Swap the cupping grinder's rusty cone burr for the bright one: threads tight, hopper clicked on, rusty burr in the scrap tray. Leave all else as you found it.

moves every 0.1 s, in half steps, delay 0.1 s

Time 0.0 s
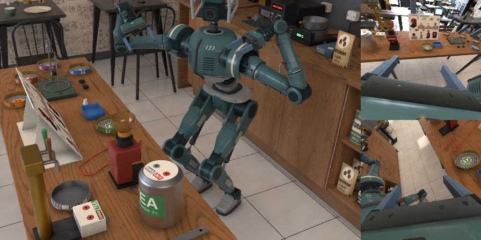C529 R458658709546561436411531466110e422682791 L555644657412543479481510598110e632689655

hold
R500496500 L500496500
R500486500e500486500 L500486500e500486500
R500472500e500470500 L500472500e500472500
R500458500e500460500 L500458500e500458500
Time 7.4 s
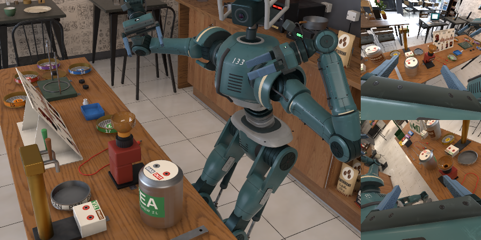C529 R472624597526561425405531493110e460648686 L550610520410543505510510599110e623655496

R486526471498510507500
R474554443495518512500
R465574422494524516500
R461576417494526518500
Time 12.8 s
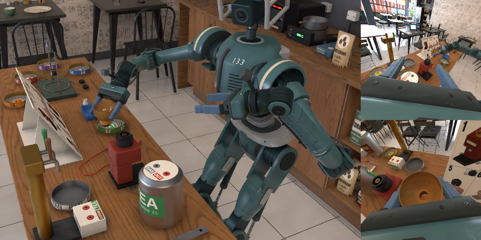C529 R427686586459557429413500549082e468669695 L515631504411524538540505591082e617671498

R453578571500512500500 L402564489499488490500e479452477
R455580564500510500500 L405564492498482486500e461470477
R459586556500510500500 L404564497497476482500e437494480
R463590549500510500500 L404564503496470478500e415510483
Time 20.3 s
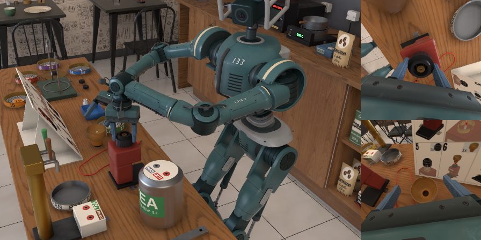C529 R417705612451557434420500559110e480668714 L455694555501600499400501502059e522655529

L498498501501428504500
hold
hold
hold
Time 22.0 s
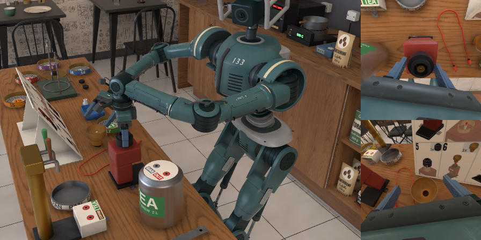C529 R417705611451557434420500559110e480668714 L454693555500600500477500597070e523650527

L500500500498616501500
L500500500499614502500
L500500500500614500500
L500500500500616500500
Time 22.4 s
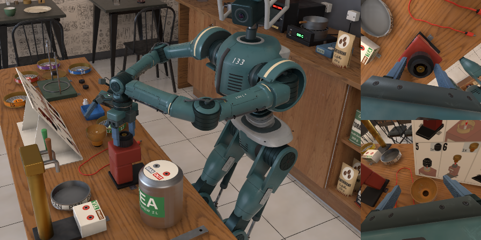C529 R417705612451557434420500559110e480668714 L454693556500600500563501577070e523648527

L500500500500616500500
L502500499500616500500e503502497
L500500500500614500500
L500500500498614501500
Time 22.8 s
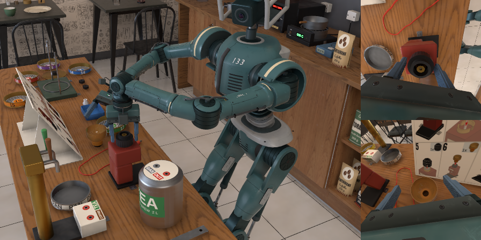C529 R417706611451557434420500559110e480668714 L455693555500600500600500506070e523647526

L500500500498616501500
L500500500500616500500
L500500500500614500500
L500500500500614500500
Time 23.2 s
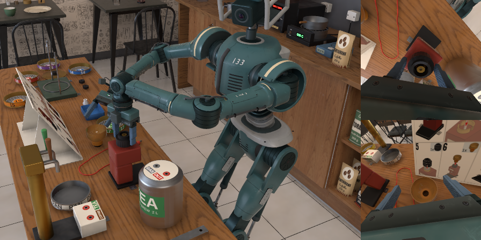C529 R417705612451557434420500559110e480668714 L455693556500600500579500439070e523646526

L500500500500616500500
L500500500500608500500
L500500500498570501500
hold
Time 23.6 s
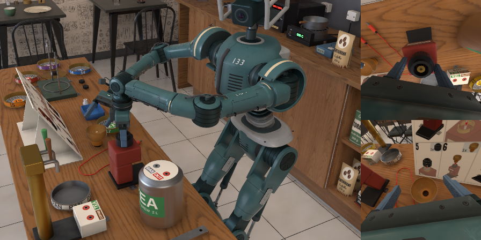C529 R417705612451557434420500559110e480668714 L455693556500600500501500400070e523645526

L500500500500504500500
L500500500500500500478
hold
hold
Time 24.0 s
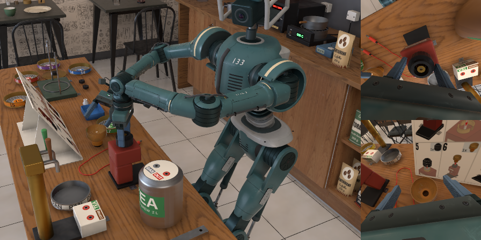C529 R417705612451557434420500559110e480668714 L455693556500600500488500401070e523645526

hold
L500500500502492499500
L500498500502454499500
L500498500502410499500
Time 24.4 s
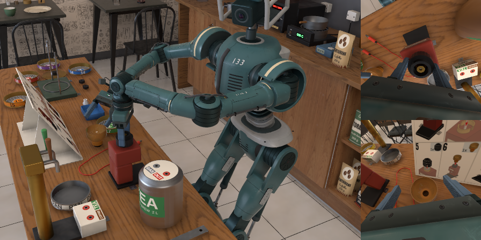C529 R417705611451557434420500559110e480668714 L455694555500600499490500400060e523645526

L500498500502388499500
L500498500502382501500
L500498500502382501500e498510501
L500498500502382501500
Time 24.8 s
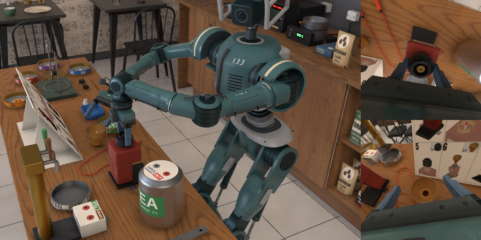C529 R417706612451557434420500559110e480668714 L455693555500600499558499418060e523645526

L500498500502382501500
L500498500502382501500
L500498500502384501500
L500498500502382501500
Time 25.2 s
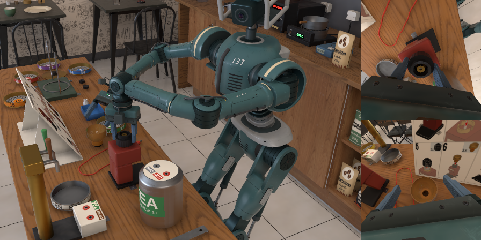C529 R417706612451557434420500559110e480668714 L455693555501600499598499478060e523647527

L500498500501382502500
L500498500501382502500
L500498500501384502500e502514499
L500498500500384500500
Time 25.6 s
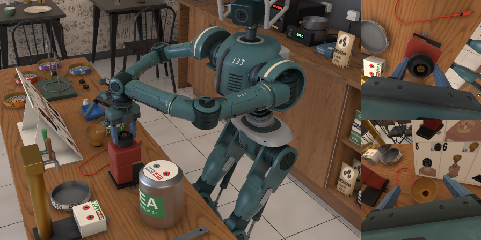C529 R417706611451557434420500559110e480668714 L454693555501600500582500558060e523648527

L500498500500382500500
L500498500500382500500
L500498500502382499500
L500498500502382499500
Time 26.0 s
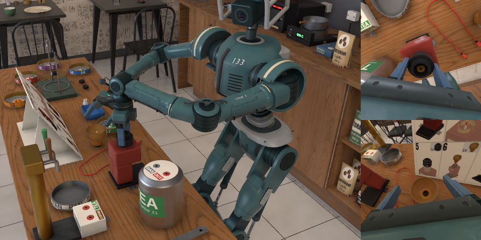C529 R417706611451557434420500559110e480668714 L454693555500600500502500600060e523650527

L500498500502382499500
L500498500502382499500
L500498500502384499500
L500498500502384501500
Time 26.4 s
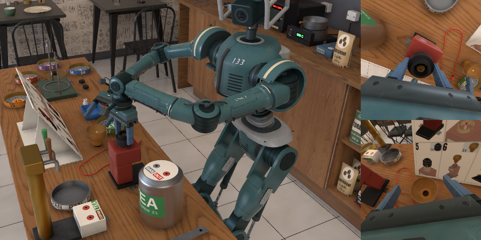C529 R417705611451557434420500559110e480668714 L454693555500600499427501568060e522651528

L500498500502382501500
L500498500502390501500e502516501
L500498500502428501500
hold
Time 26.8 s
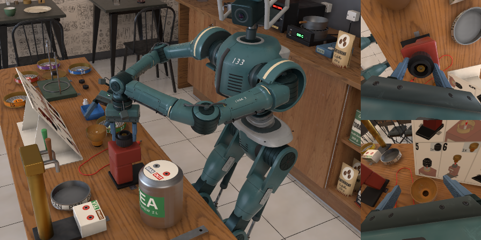C529 R417706612451557434420500559110e480668714 L455693555501600499400501493060e522653528

hold
L500498500501500502500
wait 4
L500498500501544502510
L500498500501588502500
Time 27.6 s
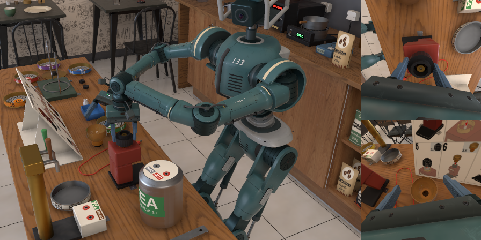C529 R417706611451557434420500559110e480668714 L455693555501600500402501481060e522654529

L500500500499608502500
L501502502498610501500
L500500500498610501500
L500500500500610500500
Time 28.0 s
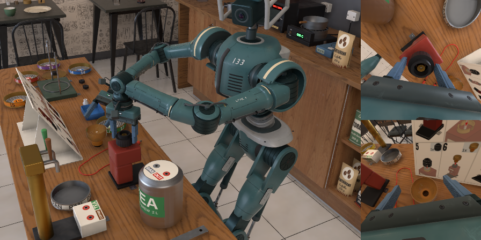C529 R417705611451557434420500559110e480668714 L455693555500600500412500547070e523652528

L500500500500610500500
L500502500500610500500
L500500500500610500500
L500500500500610500500
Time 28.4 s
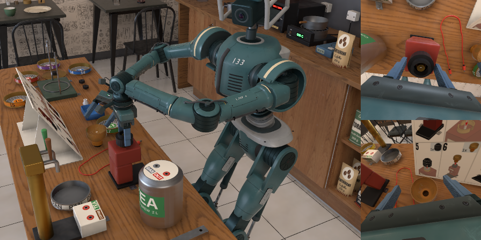C529 R417705612451557434420500559110e480668714 L455693556500600500471500596070e523650527

L500500500499610502500
L500500500499610502500
L500500500500610500500e500498500
L500500500500610500500
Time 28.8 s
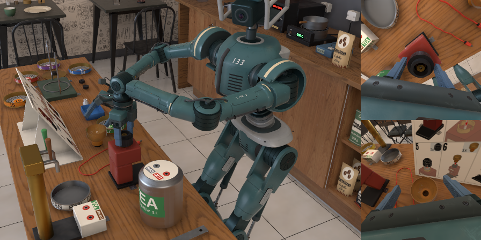C529 R417705612451557434420500559110e480668714 L455693555500600500538500592070e523648526

L500500500500610500500
L500500500498610501500
L500500500498610501500
L500500500500610500500
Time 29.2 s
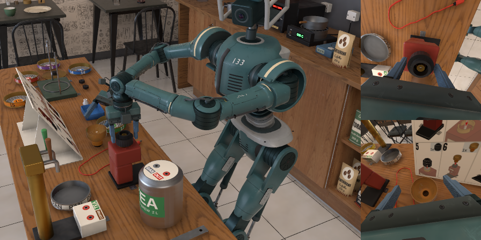C529 R417705611451557434420500559110e480668714 L455693555500600500592500538070e523647526

L500498500500610500500
L500500500500602500500
L500500500498566501500
L500500500500526500500
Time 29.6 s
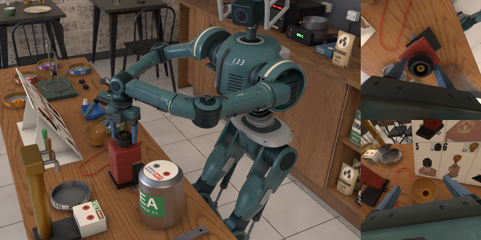C529 R417705611451557434420500559110e480668714 L455693556500600500589500454070e523646526

L500500500
hold
L500500500500500500479
hold
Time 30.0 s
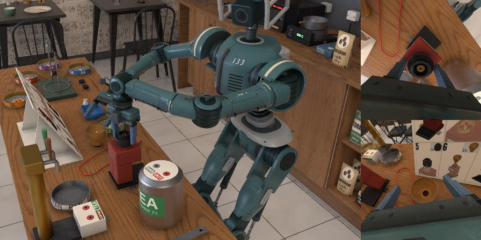C529 R417705611451557434420500559110e480668714 L455693555500600500583500444070e523646526

hold
hold
L500500500500492500500
L500500500500454500500
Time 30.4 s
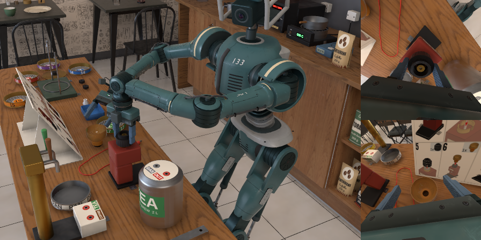C529 R417705612451557434420500559110e480668714 L455693555500600500583500444060e523646526

L500500500500412500500
L500500500500388500500e501514502
L500500500500384500500
L500500500502384499500
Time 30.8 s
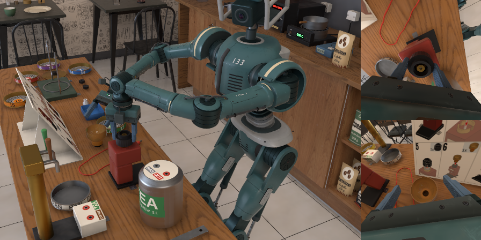C529 R417705612451557434420500559110e480668714 L454693555500600500600500492060e523647526

L500500500502384499500
L500500500502384499500
L500500500502384499500
L500500500502384499500
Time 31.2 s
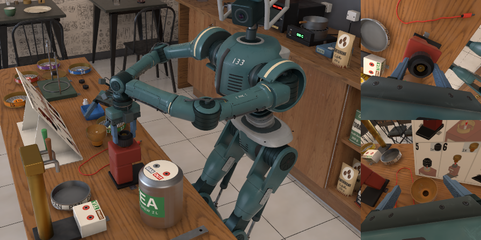C529 R417705612451557434420500559110e480668714 L454693555500600500573500568060e523648527

L500500500502384499500
L500500500502384499500
L500500500502384499500
L500500500504384501500
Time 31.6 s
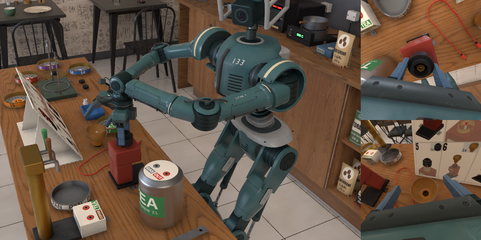C529 R417705612451557434420500559110e480668714 L454693555500600499500501600060e522649527

L500500500504384501500
L501498502504384501500e501516502
L501498502504384501500
L501498502502384501500
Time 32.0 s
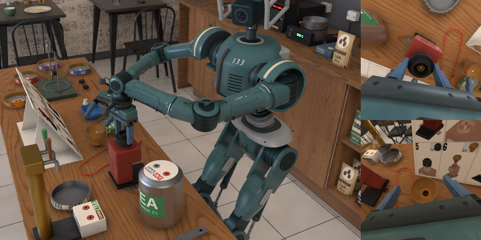C529 R417705612451557434420500559110e480668714 L454693555501600499426501567060e522651528

L500496500503384503500
L500494500503384503500
L500492500503384503500
L500490500501384502500
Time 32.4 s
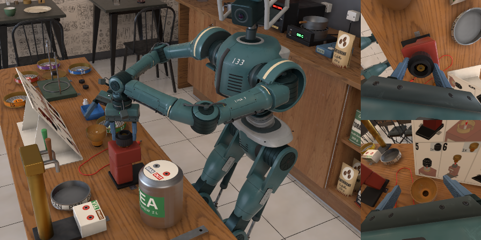C529 R417706612451557434420500559110e480668714 L455692555501600500400501491060e522653529

L500494500501392502500
L500498500500430500500
L500500500500472500500
hold
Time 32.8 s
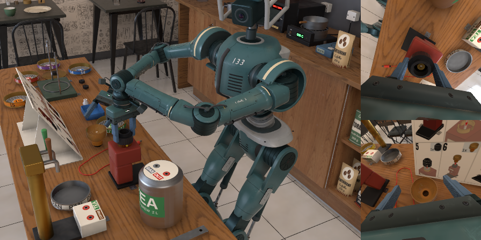C529 R417706612451557434420500559110e480668714 L455691555500600500430500429060e522654529

hold
L500464500
R503498495502498499460 L506434500500504500500
R522486473500494500460e491498490 L538444502500524500500e515470469
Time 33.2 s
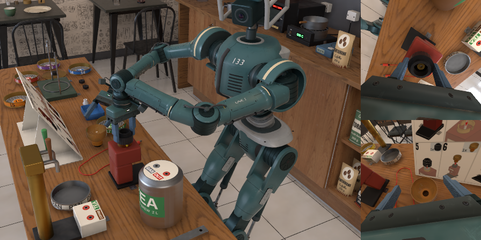C529 R417706611451557434420500559110e480668714 L455689555500600500431500427060e522653529

R542474447500490500460e484504479 L574484505500544500500e537482436
R557466427500486500466 L594518504500558500500e551486420
R564462421499484498500 L599538507499564498500e557488425
R566460420500484500500 L595554508499568496500e554504438
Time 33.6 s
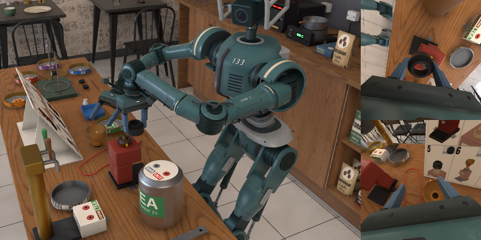C529 R422702604454557432417500555082e477669710 L464682556499600500418499443060e528648518

R565460418500484500500 L589566507499570498500e551522449
R565462418502484499500 L576580505501572498500e545538461
R563460419500484500500 L561588504501572498500e538544473
R564462421500484500500 L544596503499570498500
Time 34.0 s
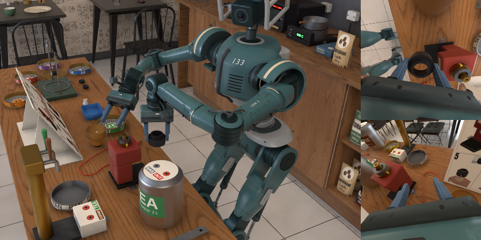C529 R438693585464558427410500544062e472672699 L484696558499600500400499495060e539652507

R563464419500484500500 L530600502500566500500
R561466418500484500500 L517600502500558500500
R553476420500486500500 L509596502501548502500
R530502428500490500500 L502584501501530502500
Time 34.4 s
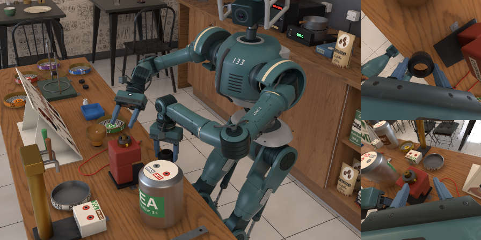C529 R449686571471558424406500535062e466674683 L491714558500600500407500536060e544661505

R506530438 L500568500500516500500
R492538455 L498548501
R492532469 L500530500
R494516485 L500514500
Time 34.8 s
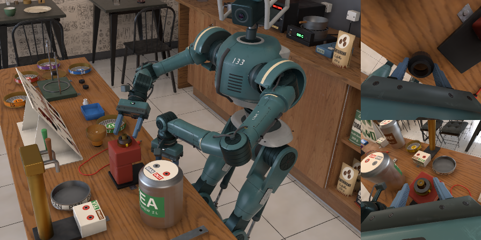C529 R454689555476558422404500530062e466677671 L492731558501600500416500554060e545667507

hold
hold
hold
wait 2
R500502500500500500460
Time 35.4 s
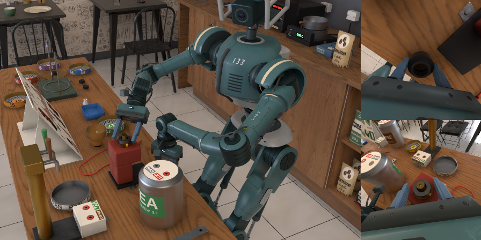C529 R454691553476558422405500530062e466678669 L492732558501600500416501554060e545668507

R499502498500500500460
R499500498500500500460
R498500499500500500460
R500500500500500500490
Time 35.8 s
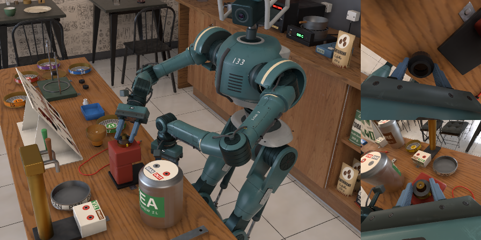C529 R454691553475558422405500530043e466679669 L492732558501600500416501554060e545668507

R500500500500500500490
R500500500500500500490
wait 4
L502508499501500502522
hold
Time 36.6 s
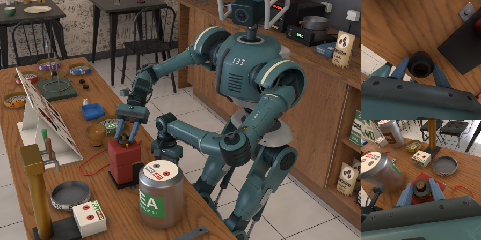C529 R454691553475558422405500530042e466679669 L492732558501600500416501554061e545668507

hold
hold
hold
hold
R500478500
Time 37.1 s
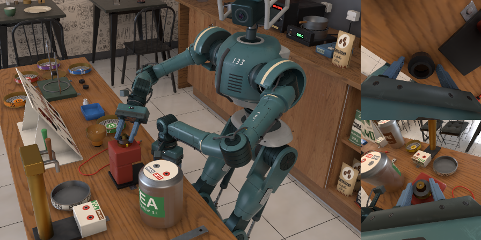C529 R454691553476558422405500530042e466679669 L492733558500600500416500554082e545668507

R500442500e483466492
R506422513 L500478500
R517432539500498500500 L500440500
R528466567 L496410499500516500460
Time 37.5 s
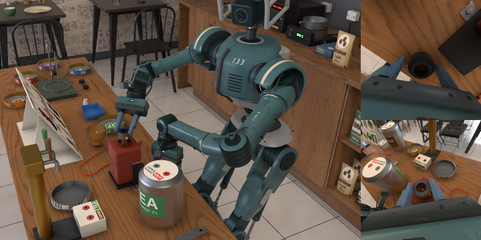C529 R454681554476558422404500530042e464673669 L492732558500600500416500554082e545668507

R538506587500496500500 L487398499500544500460
R539540593 L477402498500570500460
R539556591499496498500 L469414500498588501460
R537570583499496498500 L462426498498598501467
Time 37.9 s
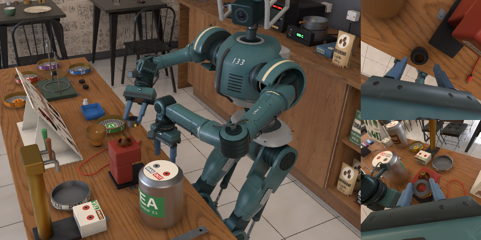C529 R461680570477557421404499528042e466673685 L489712558500600500434500575063e543658505

R532582572500496500500 L458432497498602501500
R526594557500496500500 L453436496500602500500
R520602542500496500500 L448440497500602500500
R512606530502496499500e534514534 L443444497498602501500
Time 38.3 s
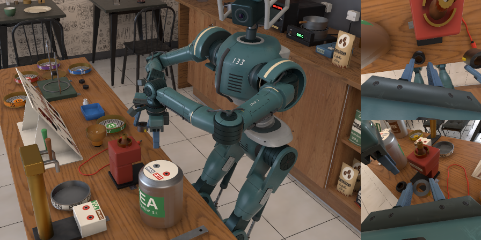C529 R467697586479557421403500525042e476675704 L481697558500600500498500600030e537649509

R507608517502496499500e526520518 L439448496498602501500
R502600508e520526505 L436454494498602501500
R503588503 L432458495500602500500
R501566502 L431474496500598500500
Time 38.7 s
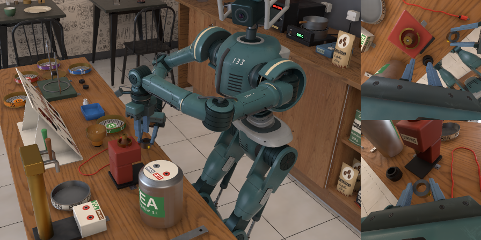C529 R469716590481558421403500523042e482680709 L470687557500600500558500582030e530642516

R501544502 L433500497500588500500
R500524500 L449526497499566502500
L474544497499534502500
L493542498
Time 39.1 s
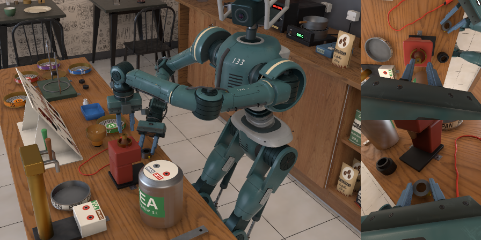C529 R469728590481557420403500523042e485684708 L455685556501600500597499525030e523639526

hold
L500506500
hold
hold
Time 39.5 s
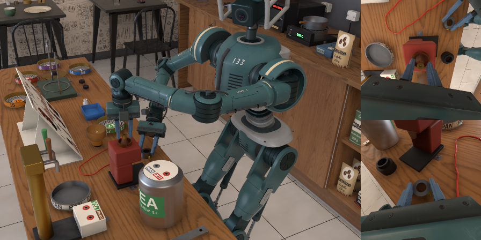C529 R469728590481557420403500523042e485684708 L455690556500600500598500521030e523642526

L500500500500500500469
hold
hold
hold
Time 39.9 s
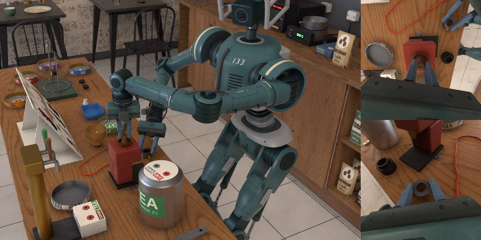C529 R469728590481557420403500523042e485684708 L454690556500600500598501521017e523642526

hold
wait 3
R500506500500500500520
hold
hold
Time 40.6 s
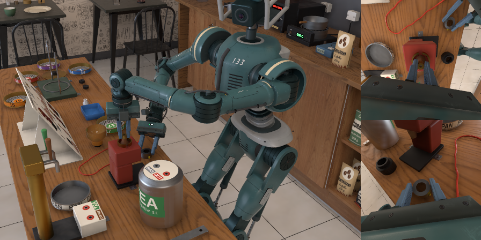C529 R469729590481557420403500523044e485684708 L454690556500600500598500521016e523642526

hold
hold
hold
R504486514 L502500499502476499500
R510462537 L502500499502430499500
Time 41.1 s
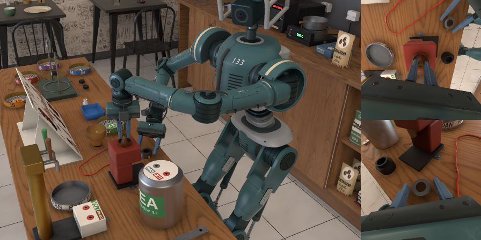C529 R469729590481557420403500523062e485684708 L454690556500600500598500521016e523642526

R512434546 L502500499499396498500
R510410537 L502500499499384498500
R506404521 L502500499501382498500
R502410508e485448512 L502500499502382499500
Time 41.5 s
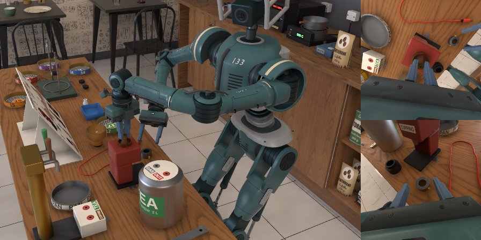C529 R471720597481557420403500523062e486675716 L454690556500600500575500566016e523642526

R501436502 L502500501500382500500
R500468500 L502500501500382500500
L502500501502380499500
L502500501502380499500
